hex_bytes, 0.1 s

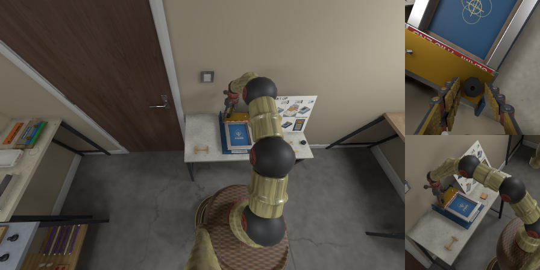R 203 917 692, 1 100 1, -84 1 -54, 47. Base. Camera 1895, 0 88 48, 100 0 0

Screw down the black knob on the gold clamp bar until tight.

7FC7FC7FE7FD7FE564A40800800800
